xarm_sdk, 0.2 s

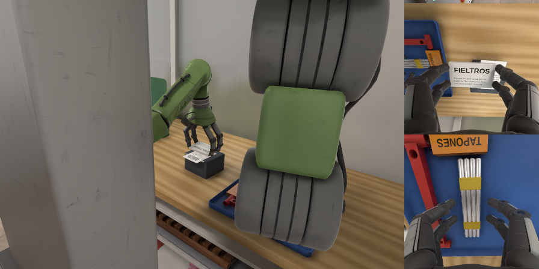R 481 -44 34, -1 0 -100, 100 1 -1, 58, tips 18 -37 147, 18 37 147, -18 37 147, -18 -37 146. L 432 218 151, 14 0 -99, 1 100 0, 84, tips 19 51 147, 18 -49 147, -18 -50 147, -18 50 147. Base. Camera -210 -292 508, 73 59 -36, 64 -77 3
right.set_servo_cartesian([481.4, -44.1, 34.1, -179.7, 0.1, 90.3])
right.set_gripper_position(394)
right.move_thumb(18.2, -37.1, 146.8)
right.move_index(18.4, 37.4, 146.8)
right.move_middle(-18.4, 37.0, 146.5)
right.move_ring(-18.4, -37.0, 146.5)
left.set_servo_cartesian([432.3, 217.7, 151.1, -179.9, 7.9, 179.5])
left.set_gripper_position(567)
left.move_thumb(18.8, 50.8, 146.5)
left.move_index(18.4, -49.3, 146.7)
left.move_middle(-18.4, -49.9, 146.8)
left.move_ring(-18.4, 50.0, 146.6)
base.move(0.0, 0.0, 0.0)

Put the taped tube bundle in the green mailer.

right.set_servo_cartesian([481.3, -44.6, 19.5, -179.9, 0.1, 90.4])
right.set_gripper_position(397)
right.move_thumb(18.2, -37.8, 146.0)
right.move_index(18.4, 37.9, 146.0)
right.move_middle(-18.4, 37.3, 146.5)
right.move_ring(-18.4, -37.4, 146.2)
left.set_servo_cartesian([432.1, 218.0, 150.9, -179.8, 7.9, 179.5])
left.set_gripper_position(468)
left.move_thumb(18.8, 42.6, 146.6)
left.move_index(18.4, -35.9, 146.6)
left.move_middle(-18.4, -36.6, 146.7)
left.move_ring(-18.4, 35.4, 146.5)
base.move(-0.1, 0.2, 0.0)
